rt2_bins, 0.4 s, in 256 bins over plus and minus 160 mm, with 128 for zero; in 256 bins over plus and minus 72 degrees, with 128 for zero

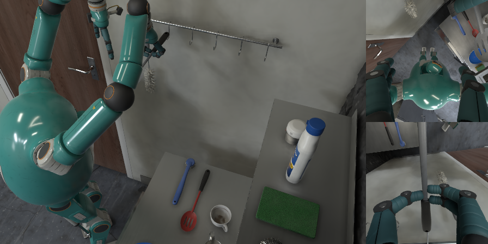R 455 -19 558, 18 17 -97, -66 75 0, 6, tips 0 -14 129, 12 7 130, -12 10 131. L 301 43 614, 0 0 -100, 0 -100 0, 126, tips 0 75 145, 12 -74 147, -12 -74 147. Camera 130 -1016 1336, 28 61 -74, 91 -42 0

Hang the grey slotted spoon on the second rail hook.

0 128 128 116 128 128 128 255 128 128 128 128 128 128 128 128 128 128 128 128 128 128 128 0 128 128 128 128 128 128 128 128 128
